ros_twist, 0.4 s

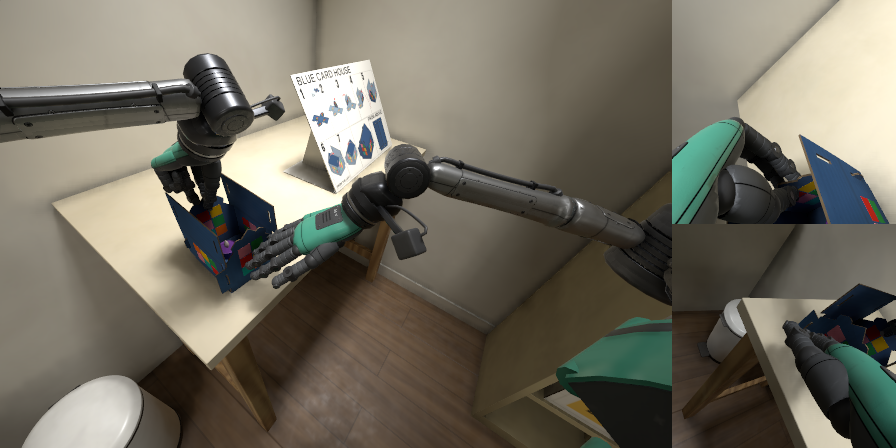R 401 -129 892, 0 0 -100, 32 95 0, 28, tips 55 104 74, 26 141 100, 4 153 102, -18 145 97, -40 124 84. L 580 18 950, -4 8 -100, -84 -55 -1, 0, tips 15 -41 124, 24 -52 125, 5 -54 125, -10 -43 56, -22 -42 51. Base. Camera 173 -36 1229, 66 -35 -66, -39 -92 8

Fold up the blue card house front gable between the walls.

right_twist: {linear: {x: 0.017, y: 0.021, z: -0.002}, angular: {x: 0.00, y: 0.00, z: -0.08}}
right_gripper: {position: 0.029}
right_thumb: {thumb_x: 0.000, thumb_y: 0.000, thumb_z: 0.000}
right_index: {index_x: 0.000, index_y: 0.000, index_z: 0.000}
right_middle: {middle_x: 0.000, middle_y: 0.000, middle_z: 0.000}
right_ring: {ring_x: 0.000, ring_y: 0.000, ring_z: 0.000}
right_little: {little_x: 0.001, little_y: -0.002, little_z: 0.000}
left_twist: {linear: {x: -0.002, y: -0.001, z: 0.000}, angular: {x: 0.00, y: 0.00, z: 0.00}}
left_gripper: {position: 0.000}
left_thumb: {thumb_x: 0.000, thumb_y: 0.000, thumb_z: 0.000}
left_index: {index_x: 0.000, index_y: 0.000, index_z: 0.000}
left_middle: {middle_x: 0.000, middle_y: 0.000, middle_z: 0.000}
left_ring: {ring_x: 0.000, ring_y: 0.000, ring_z: 0.000}
left_little: {little_x: 0.000, little_y: 0.000, little_z: 0.000}
cmd_vel: {linear: {x: 0.000, y: 0.000}, angular: {z: 0.000}}
